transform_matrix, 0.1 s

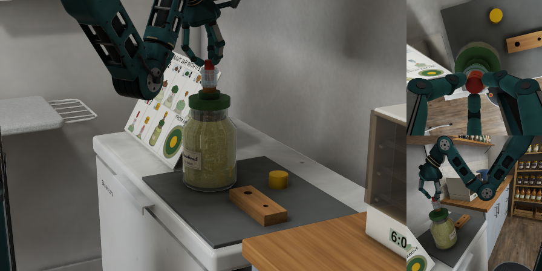R 427 304 339, 21 5 -98, -53 -83 -16, 25, tips 0 -21 152, 18 10 152, -18 11 152. Base. Camera 6 -1257 663, 24 92 -31, 97 -25 -1
matrix: 0.822 -0.529 0.211 0.427 -0.550 -0.834 0.050 0.304 0.149 -0.157 -0.976 0.339; gripper: 0.025; thumb: 0.000 -0.021 0.152; index: 0.018 0.010 0.152; middle: -0.018 0.011 0.152
base: 0.000 0.000 0.000

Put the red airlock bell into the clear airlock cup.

matrix: 0.815 -0.547 0.194 0.436 -0.565 -0.824 0.051 0.295 0.131 -0.151 -0.980 0.356; gripper: 0.043; thumb: 0.000 -0.032 0.152; index: 0.028 0.016 0.152; middle: -0.028 0.016 0.152
